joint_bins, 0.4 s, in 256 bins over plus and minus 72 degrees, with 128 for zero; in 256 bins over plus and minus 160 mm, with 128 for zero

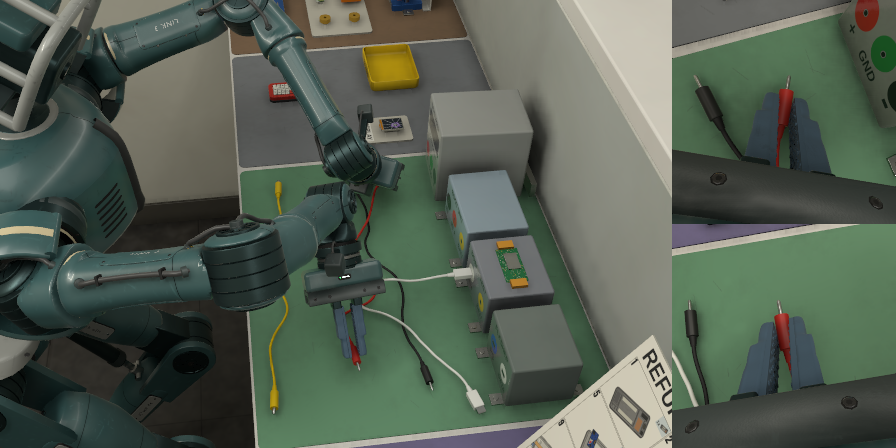R joints 115 22 -128 102 -90 98 155, 457 -231 847, 8 -67 -74, -99 -11 -1, 11. L joints 110 8 -126 84 -99 86 132, 556 143 833, 36 57 -74, 85 -52 1, 10. Torso joints 259. Base. Camera 350 -970 1849, 8 70 -71, 99 -12 -1

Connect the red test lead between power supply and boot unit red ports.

127 115 134 123 116 120 104 1 134 145 128 148 110 113 109 0 127 128 128 128
